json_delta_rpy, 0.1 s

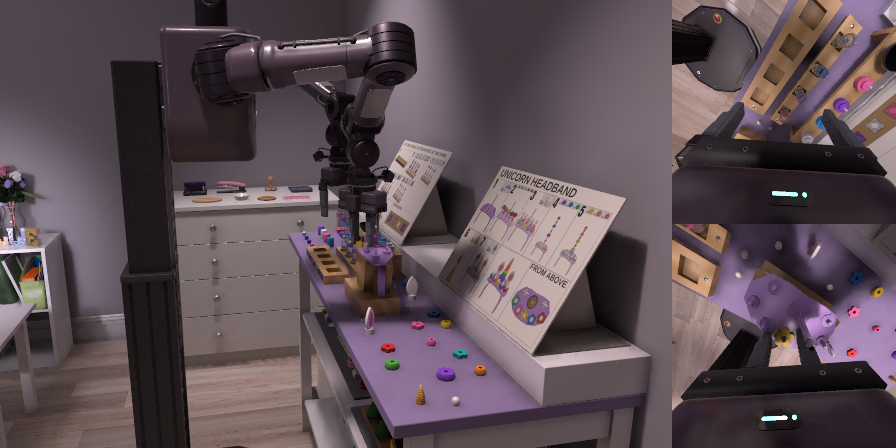R 378 -55 163, 0 0 -100, 59 -81 0, 34. L 384 219 181, -1 0 -100, 86 51 0, 110. Base. Camera 57 -1337 514, 19 95 -23, 98 -20 -1

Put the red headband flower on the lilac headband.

{"right": {"position": {"x": 0.5, "y": 0.3, "z": 12.3}}}
